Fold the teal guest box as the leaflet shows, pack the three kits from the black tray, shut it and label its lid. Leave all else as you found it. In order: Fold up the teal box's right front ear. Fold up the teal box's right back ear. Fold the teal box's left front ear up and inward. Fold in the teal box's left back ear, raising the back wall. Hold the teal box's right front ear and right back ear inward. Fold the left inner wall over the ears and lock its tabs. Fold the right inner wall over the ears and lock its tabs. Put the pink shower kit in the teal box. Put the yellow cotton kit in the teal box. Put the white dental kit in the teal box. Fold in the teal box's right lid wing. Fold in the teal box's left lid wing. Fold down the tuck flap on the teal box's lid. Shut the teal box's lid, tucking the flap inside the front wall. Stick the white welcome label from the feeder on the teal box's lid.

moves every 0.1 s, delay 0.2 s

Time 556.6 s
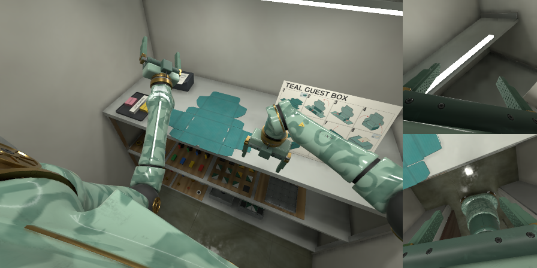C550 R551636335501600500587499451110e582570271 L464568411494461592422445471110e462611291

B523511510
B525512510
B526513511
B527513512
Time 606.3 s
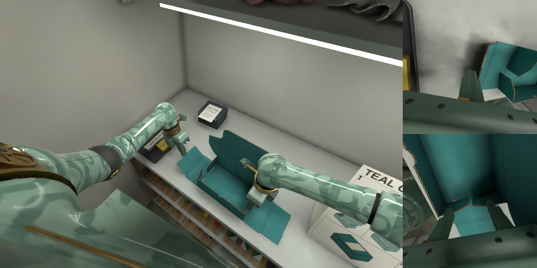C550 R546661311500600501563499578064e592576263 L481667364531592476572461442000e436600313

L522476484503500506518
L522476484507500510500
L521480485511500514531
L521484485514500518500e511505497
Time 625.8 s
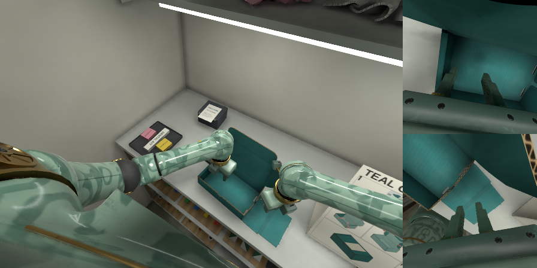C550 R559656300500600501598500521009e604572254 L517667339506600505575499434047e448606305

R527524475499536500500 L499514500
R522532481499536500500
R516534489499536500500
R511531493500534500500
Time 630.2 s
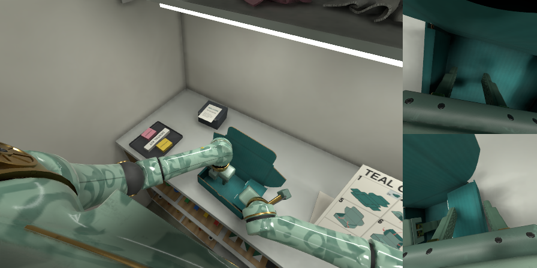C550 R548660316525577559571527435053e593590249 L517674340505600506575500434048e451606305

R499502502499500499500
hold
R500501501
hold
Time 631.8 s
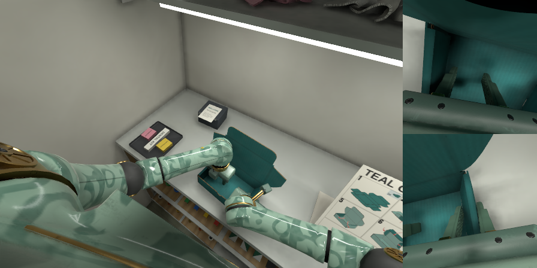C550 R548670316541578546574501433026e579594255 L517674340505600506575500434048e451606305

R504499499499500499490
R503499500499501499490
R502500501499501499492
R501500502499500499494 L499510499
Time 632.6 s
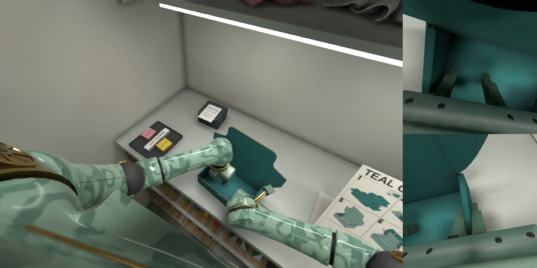C550 R550670315542579546574500433009e581594254 L517674340505600506575500434047e451606305

R501501503496500492508e487499508
R503502503493499485500
R503507503495500486500
R503513502498501493508
R503518501498501497508
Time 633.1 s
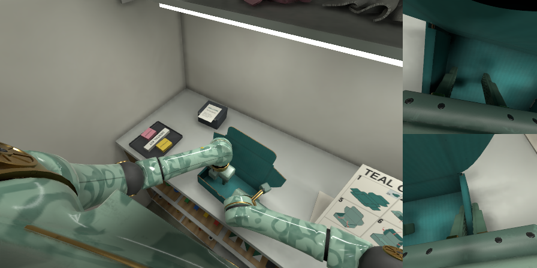C550 R550670315548577543575490434012e577594256 L517674340505600506575500434047e451606305

R502518500498501499515
R500498503500500500500 L501501503500500500500
R501495503
hold
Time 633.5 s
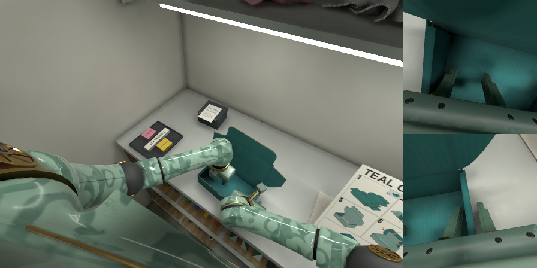C550 R551672315551575542574486434030e574595256 L517674340505600506575500434048e451606305

R500500499
hold
hold
hold
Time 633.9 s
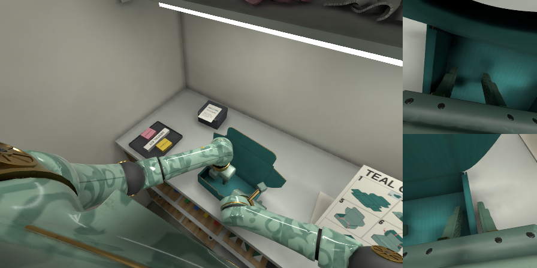C550 R550671315551575542574487434030e574595255 L517674340505600507575501434047e451606304

R499497498500501505500
R496491496499502515500e525491497
R496482495494503522500e535484498
R496471495486502523500e534478502
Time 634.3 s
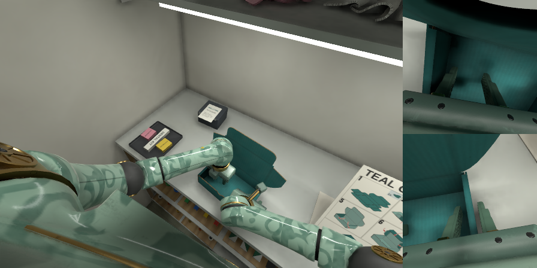C550 R550670315550576542574488434030e576595255 L517674340505600507575501434047e451606304

R495466495480501522500
R493468495477500521500
R494477496482499517500
R497488498491499509500
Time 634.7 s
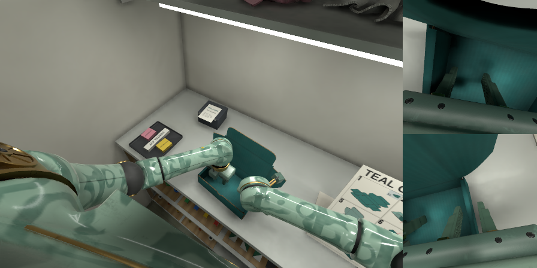C550 R548660312524594526573500432030e589587255 L517674340505600507575501434047e451606304

hold
hold
hold
R502499499500500501500 L499491500
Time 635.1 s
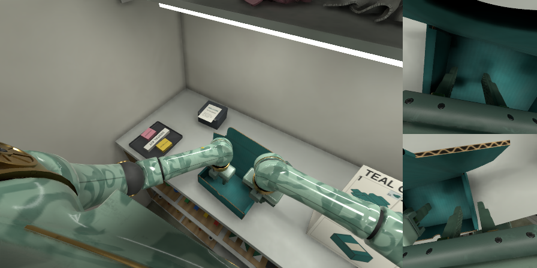C550 R547654311509599510574500433030e592583256 L517674340505600507575501434047e451606304

R503498497 L499481500
R505497495501501502500 L499472499
R505496495502501502500 L497469497
R506497494502500502500 L497468496
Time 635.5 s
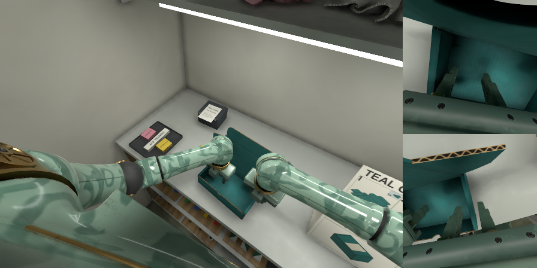C550 R548654311508599510574500433030e593583255 L517671340505600507575501434047e450606304

R505497494501500503500 L494469499500498500500
R506497493501500503500 L478474514502488501500
R507497493502500503500 L461482530504476502505
R507497492502500503500 L452490538504470502500
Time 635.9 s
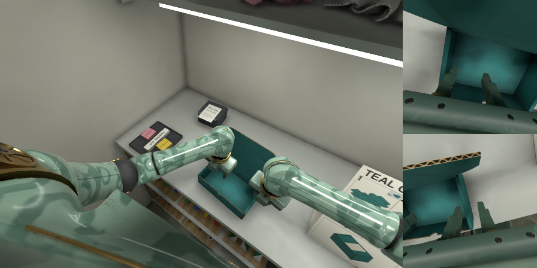C550 R550652308505599512573505432030e598583252 L515657339505600507576501435047e446605306

R508496492502500503500 L451496540504469501507
R509496491502500503500 L450502540504468502500
R510497490502500503500 L450506539504468502506
R509497490502500503500 L450508538504469502500
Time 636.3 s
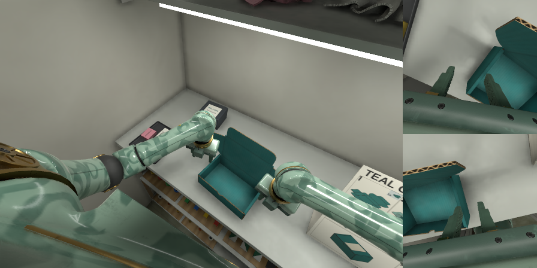C550 R554651305501599515573510432030e603582246 L497652353499599514595505469058e436603307

R509497490503500502500 L449509539504469503506
R509497490503500502500 L449510538505469503500
R509497490502500502500 L448510537507469503504
R508498490502500502500 L448509535508469503500
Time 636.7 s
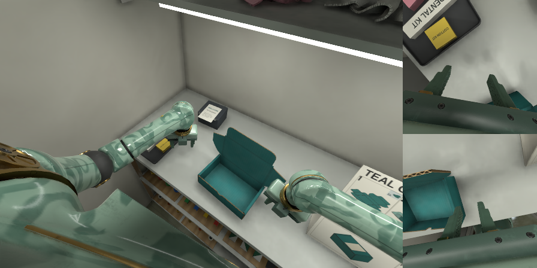C550 R558650301497598519573515433030e609582240 L475655370489598516598508516070e431601309

R507498491503500502500 L447509535508469502500
R507498492503500502500 L449508533509471502500
R507498493502500502500 L451507531509472502500
R506498493 L459506526508477501500
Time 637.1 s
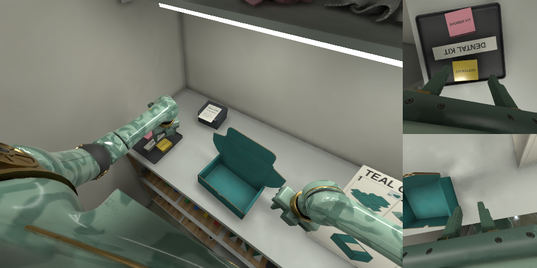C550 R561649297494597522572520434030e613581233 L453659385478596518580507559074e429598313

R505498494501500501500 L470504519506483501500
R503499496 L484502510504491501500
L495500503
hold
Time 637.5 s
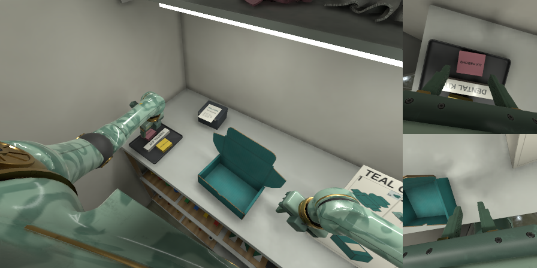C550 R564648294491597525572523434030e615580228 L435662396470593519555501584074e431593318

hold
hold
hold
hold
hold
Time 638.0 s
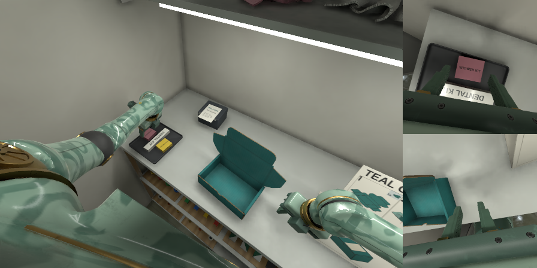C550 R564648294491596525571523434030e616580227 L434662397469593520553500585074e431593319

L500499500
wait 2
L501508499500499500500
L502517499
L502522499
L500521499501500501500
L500513500
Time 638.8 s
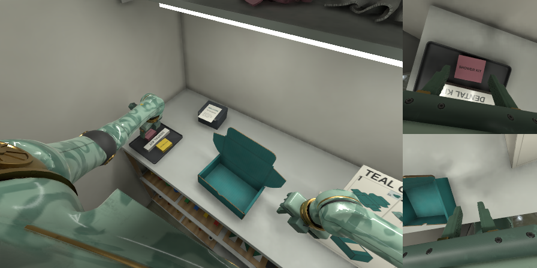C550 R564648294491596525571523434030e616580227 L434665397469593519552500585074e433593319

hold
hold
L499499500500500500497
hold
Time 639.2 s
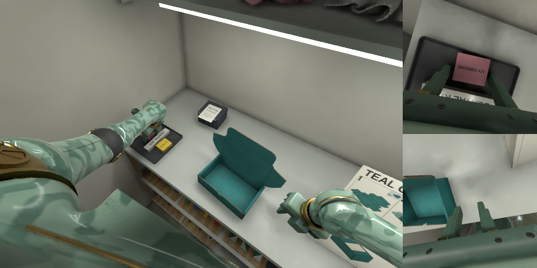C550 R564648294491596525571523434030e616580227 L434672397468593520552500585074e437593321

L500499500500500500497
hold
L500500499500500500497
hold
